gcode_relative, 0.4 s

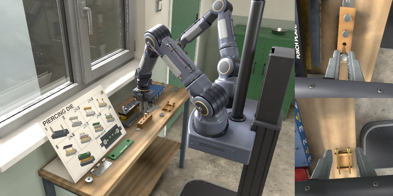R 401 -339 172, 0 0 -100, -100 1 0, 40. L 465 14 102, 1 0 -100, -100 1 -1, 12. Base. Camera -135 1178 862, 39 -79 -46, -89 -45 1

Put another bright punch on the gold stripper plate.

T2 G91 G1 X49.8 Y-0.1 Z58.0 A0.0 B0.0 C0.0 S0.1
